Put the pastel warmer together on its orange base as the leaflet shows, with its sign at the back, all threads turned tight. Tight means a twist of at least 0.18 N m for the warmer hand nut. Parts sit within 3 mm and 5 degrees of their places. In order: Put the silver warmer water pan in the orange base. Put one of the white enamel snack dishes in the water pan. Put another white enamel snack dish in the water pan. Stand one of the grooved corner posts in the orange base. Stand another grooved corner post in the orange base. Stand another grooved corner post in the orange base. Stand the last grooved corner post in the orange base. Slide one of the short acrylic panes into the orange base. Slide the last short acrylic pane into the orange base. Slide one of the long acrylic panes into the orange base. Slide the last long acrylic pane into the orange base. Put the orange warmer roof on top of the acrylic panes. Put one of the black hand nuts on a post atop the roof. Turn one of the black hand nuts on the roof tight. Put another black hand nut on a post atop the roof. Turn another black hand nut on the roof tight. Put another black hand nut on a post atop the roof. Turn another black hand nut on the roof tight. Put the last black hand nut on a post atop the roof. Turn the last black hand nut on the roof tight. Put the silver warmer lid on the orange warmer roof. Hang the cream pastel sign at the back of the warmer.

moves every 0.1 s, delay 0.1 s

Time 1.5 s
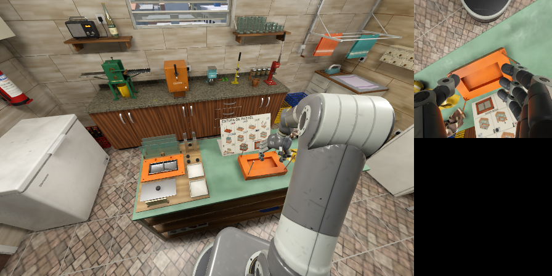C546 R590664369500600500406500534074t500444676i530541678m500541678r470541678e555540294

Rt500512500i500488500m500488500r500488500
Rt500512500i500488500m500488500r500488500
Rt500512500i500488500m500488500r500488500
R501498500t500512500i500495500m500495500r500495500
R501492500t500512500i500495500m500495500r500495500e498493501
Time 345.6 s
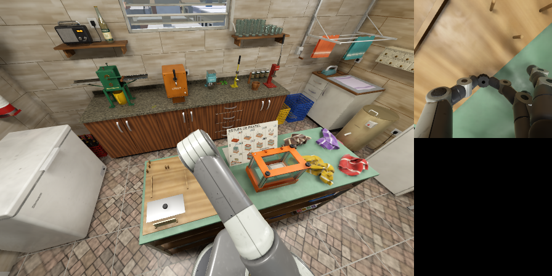C546 R498718381501600503547497588019t500479675i530594677m500521678r470595676e497575312

R542470502499459500500
R541470502499458500500
R541470502499457500500
R542471502499457499500
R543470502500457499500
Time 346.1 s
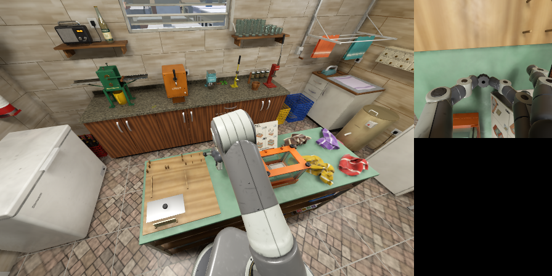C546 R520701382499600503469497595019t500479675i530594677m500521678r470595676e522559312

R542471501499458500500e538482493
R542470502499458500500
R541471503499458500500
R542470503500458500500
R542471502500458500500
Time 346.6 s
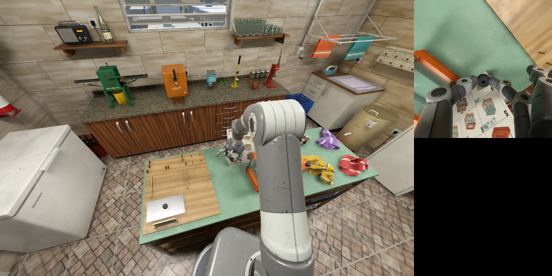C546 R544685383498600501409498542019t500479675i530594677m500521678r470595676e543550307

R541471502500457499500
R540472502499458499500
R540474503499459500500e524496493
R537480503500462500500e521499495
R532485502500466500500
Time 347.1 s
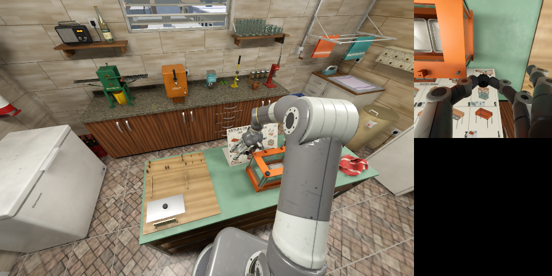C546 R566670385498600499407498464019t500479675i530594677m500521678r470595676e558547302

R525489501500474500500
R519492501500481500500
R510496501500489500500
hold
hold
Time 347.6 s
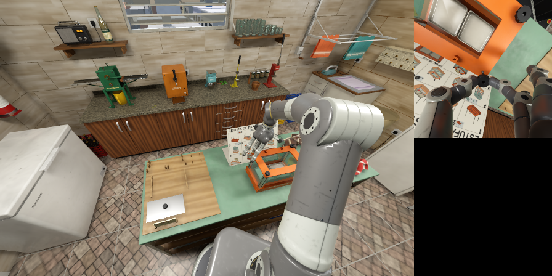C546 R576665385498600499427498432019t500479675i530594677m500521678r470595676e564547301

R500500500500501499500
hold
hold
R500506500t500510497m500482493
R499512500
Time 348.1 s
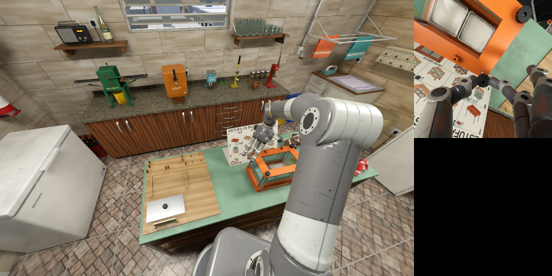C546 R576666385499600499426498433019t500479675i530594677m500521678r470595676e563548302

R499514500
R499511500
R500506500
hold
hold
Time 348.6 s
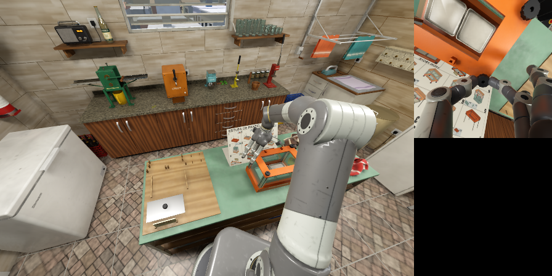C546 R576671386499600499426498433019t500478676i530594677m500520677r470595676e564549304

hold
R500501500
R500503500
R500505500
R500506499
R500506499
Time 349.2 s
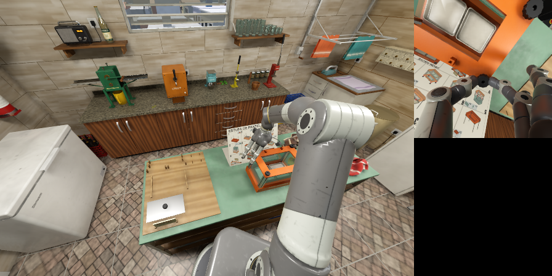C546 R576673385499600499426498433019t500478676i530594677m500520677r470595676e564550304

R500505500
hold
hold
R501500499500511500500
R501500499500525500500t500514495m500479491
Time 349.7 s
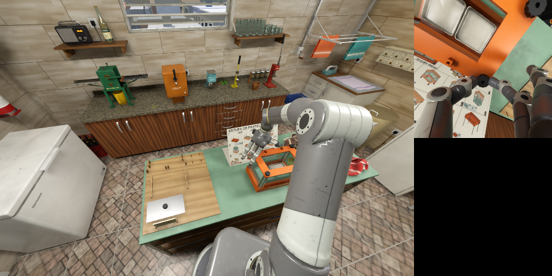C546 R576674386498600499422498438019t500478676i530594677m500520677r470595676e564550305

R501500499500539500500m500478491
R501500499500549500500t500515494m500477490
R500500500500554500500e482499503
R500500500500555500500
R500500500500554500500
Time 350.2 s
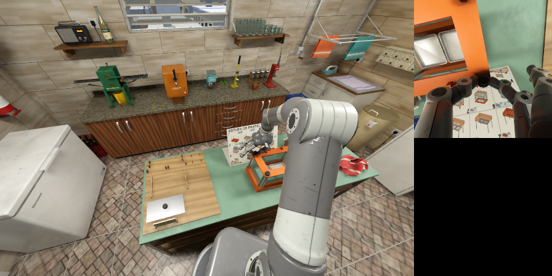C546 R576674385498600501403498523018t500479676i530594677m500520677r470595676e556550306

R500500500500554500500
R500500500500554500500
R500500500500554500500e479502504
R500500500500554500500
R500500501500554500500
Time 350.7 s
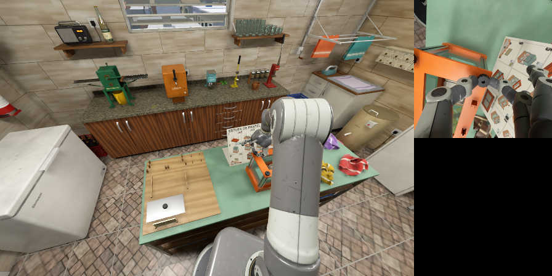C546 R576674385499600502471498596018t500479676i530594677m500520677r470595676e546550307

R501500501500554500500
R501500501500554500500
R501500501500554499500e476508506
R501500501500554499500
R501500501500554500500
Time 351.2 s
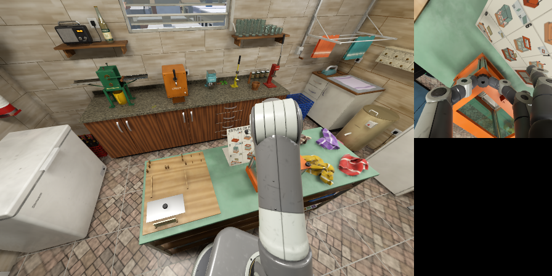C546 R576674386502600502568498573018t500478676i530594677m500520677r470595676e535554310

R501500500500554500500
R501500500500554500500e476514508
R501500500500554500500
R502500500500554499500
R502500500500555499500
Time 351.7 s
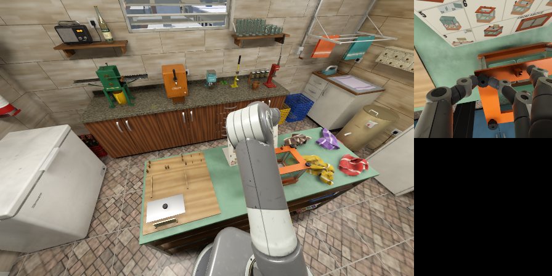C546 R576674385502600500598498479018t500478676i530594677m500520677r470595676e522561314

R502500500500555500500
R502500500500554500500
R502500500500554500500e480524510
R502500500500554500500
R502501500499554500500
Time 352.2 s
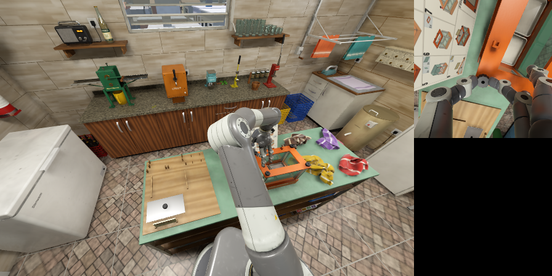C546 R576674386501600498531498405018t500478676i530594677m500520677r470595676e512573319

R502501499499553500500
R501500499500543500500
R501500499500530500500
R502500499500516500500
hold
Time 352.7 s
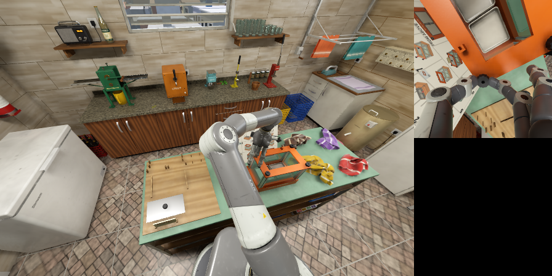C546 R576675386499600498462498407018t500479676i530594677m500520677r470595676e507582321

hold
Rt500511496m500483494
R501500499499498500500t500504499m500494498
R501500499500491500500t500499500m500501500
R501500499500481500500t500498500m500502500
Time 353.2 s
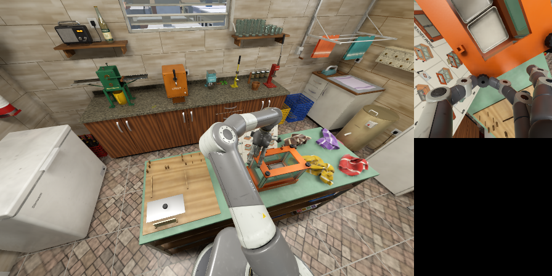C546 R576675385499600498468498405020t500478676i530594677m500521678r470595676e507581321

R501500499500466500500t500497500m500503500
R501499499500451500500t500496500m500503500
R500499499500445500500t500494500i500515492m500506500r500514492
R500499499500445500500t500494499i500522487m500504500r500520489e515479492
R500499500500444500500i500523486r500522486
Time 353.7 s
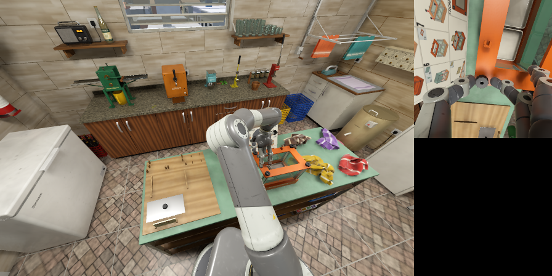C546 R577674385501600498552498415033t500471676i530606671m500527678r470605671e514570318

R500499501500444500500t500498500i500516489r500517488
R500499501500445500500i500510492r500511491
R500499500500445500500t500501500i500505495r500507494
R500499500500445500500t500501500i500503497
R500500500500445500500i500505496e521485493
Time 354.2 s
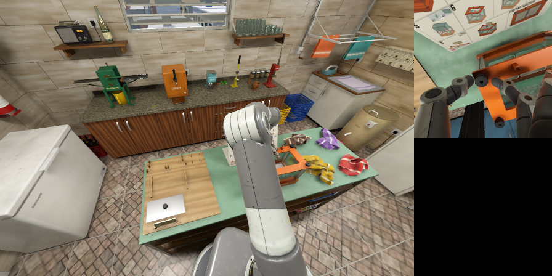C546 R576674385503600500600497505035t500469676i530620661m500528678r470623658e526559313

R500500500500444501500i500503497r500501499
R500500500500444501500i500505496
R501499500500445500500i500502498
R500499500500445500500e520492494
R499500500500445501500
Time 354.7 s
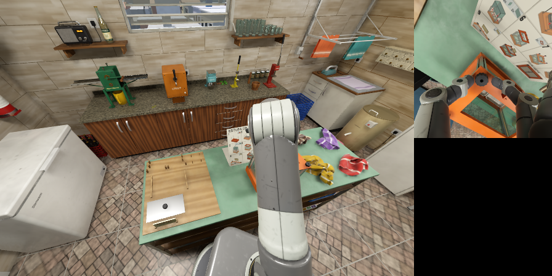C546 R576674386501600502543498590035t500470676i530625657m500528678r470624657e538553309

R500500500500445501500
R501500500500445500500
R500500500500445500500
R499499500500445500500e517498497
R500500500500445500500
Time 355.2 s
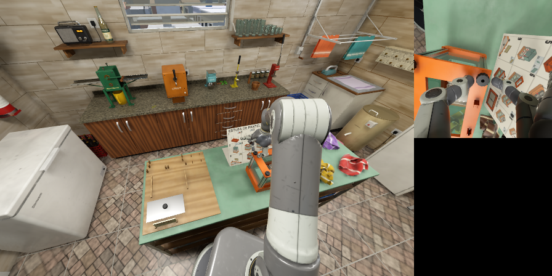C546 R576674386499600502442498581035t500470676i530625657m500528678r470624657e550550307

R500500499500445501500
R500500499500446501500
R500500500500456500500
R500500500500469500500
R500500500500484500500
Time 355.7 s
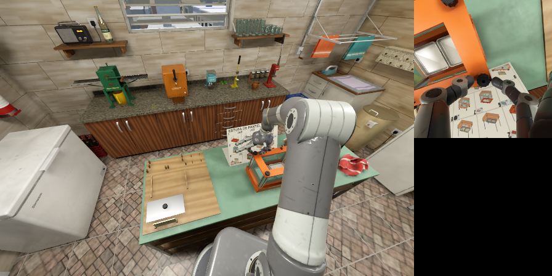C546 R576674386498600500400498506035t500470676i530625657m500528678r470624657e559550306

hold
hold
hold
Rt500504500m500497500
R499501500t500512500m500489500
Rt500503499i500499501m500495499r500499501
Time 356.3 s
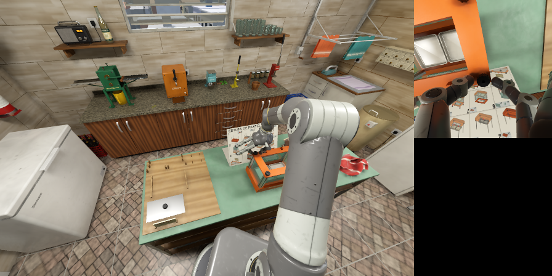C546 R576674386498600500400498502032t500471676i530625657m500526678r470624657e559550306

R499501499t500502500i500500501m500499500r500501500
R500501499500503500500t500502499m500496499r500500501
R500500500500508500500t500509497i500496504m500487496r500495504
R500500500500516500500t500515495i500493506m500479492r500493506
R500500500500525500500t500515495i500490508m500478491r500490508e489499502
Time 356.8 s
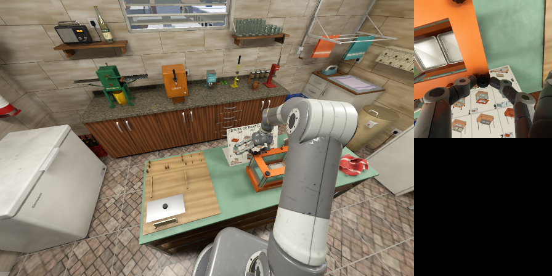C546 R576674385498600500401498511021t500476675i530622659m500521677r470621660e558550306

R500499500500538500500r500493505
R500500501500548500500i500492506r500495504
R500500501500553500500i500492505r500498501
R501499501500554499500i500492505
R501500501500553499500i500492505r500501499
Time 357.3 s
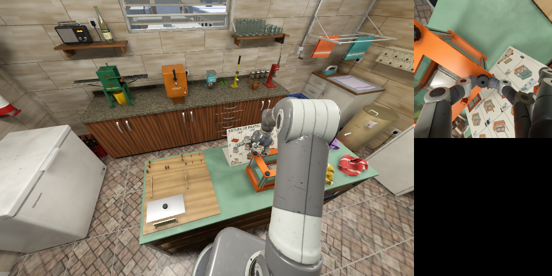C546 R576675386498600501442498581020t500477675i530610669m500520677r470607671e549550308

R501500501500553500500i500492505e478504504
R501500501500553500500
R501500501500553500500
R501500500500553499500
R502500500500554499500
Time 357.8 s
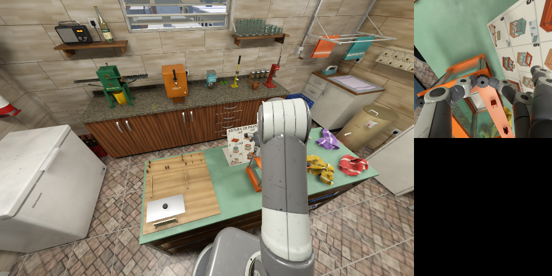C546 R576675386500600502539498592020t500477675i530601674m500520677r470604673e537553310

R501500500500554500500
R501500500500553500500e477512507
R502500500500553500500
R501500500500553499500
R501500499500553499500
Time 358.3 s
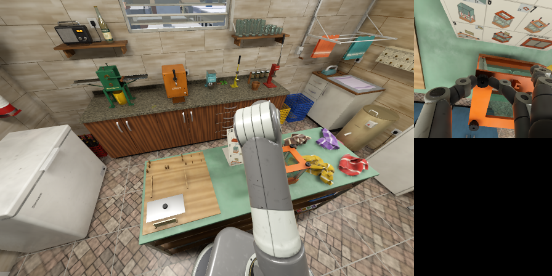C546 R576675386502600500599498514020t500477675i530600674m500520677r470604673e526559313

R501500499500554500500
R501500499500554500500e479520509
R501500499500553500500
R500500499500553500500
R500500499500553500500
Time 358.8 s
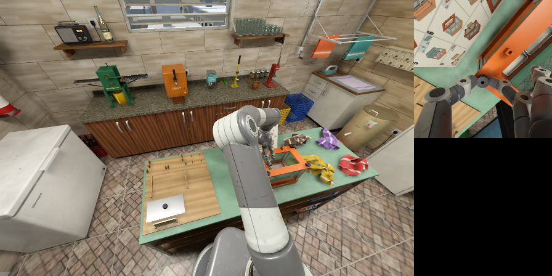C546 R576675385501600499563498422020t500477675i530600674m500520677r470604673e515569317

R500500500499553500500
R500500500499554500500
R500500500500554500500e483527508
R499500500500551500500
R500500500500541500500
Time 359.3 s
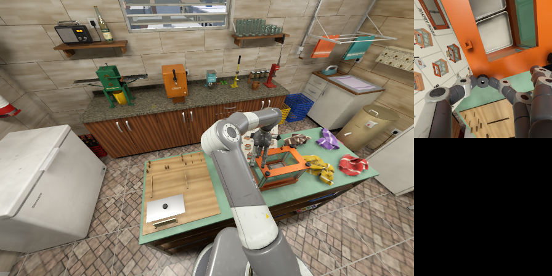C546 R576675385499600498466498406020t500477675i530600675m500520677r470604673e506583322

R500500500500529500500
R500500500500516500500
hold
hold
Rt500511496m500484494r500503498
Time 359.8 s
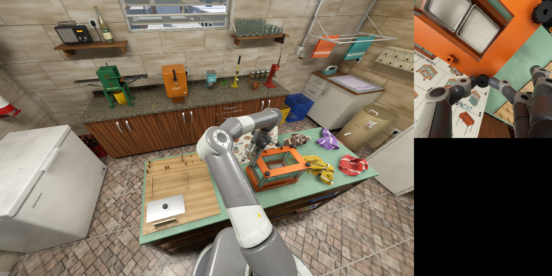C546 R576675385499600499434498425020t500477675i530600675m500520677r470604673e504587323

R500500500500498500500t500504499m500494498r500501499
R500500500500491500500t500499500m500501500r500501500
R500499500500481500500t500498500m500502500
R500499499500466500500t500497500m500503500
R500498499500453500500t500496500m500503500
